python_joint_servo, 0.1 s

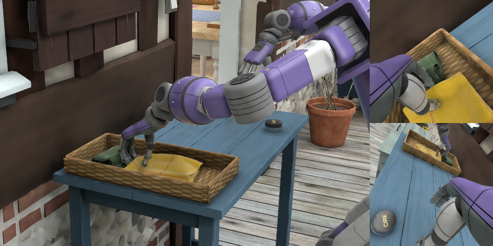R joints 89 79 -68 126 98 -54 -28, 397 -204 923, 0 0 -100, 37 93 0, 76, tips 15 1 124, 21 92 125, 4 92 125, -13 93 122. L joints 82 64 -72 98 46 -49 46, 558 311 812, 0 0 -100, -100 1 0, 16, tips 15 -32 124, 21 -62 125, 4 -63 125, -12 -63 122. Torso joints 404. Base. Camera -189 1675 1450, 39 -86 -32, -91 -41 1
right.servo_j([1.554, 1.373, -1.185, 2.194, 1.710, -0.946, -0.486])
right.gripper.move(0.076)
right.move_thumb(0.015, 0.001, 0.124)
right.move_index(0.021, 0.092, 0.125)
right.move_middle(0.004, 0.092, 0.125)
right.move_ring(-0.013, 0.093, 0.122)
left.servo_j([1.426, 1.113, -1.250, 1.718, 0.806, -0.848, 0.803])
left.gripper.move(0.016)
left.move_thumb(0.015, -0.032, 0.124)
left.move_index(0.021, -0.062, 0.125)
left.move_middle(0.004, -0.063, 0.125)
left.move_ring(-0.012, -0.063, 0.122)
torso.move(0.404)
base.move(0.000, 0.000, 0.000)

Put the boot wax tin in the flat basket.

right.servo_j([1.541, 1.380, -1.192, 2.209, 1.694, -0.928, -0.479])
right.move_ring(-0.013, 0.092, 0.122)
left.servo_j([1.437, 1.110, -1.247, 1.713, 0.818, -0.857, 0.791])
left.move_index(0.021, -0.063, 0.126)
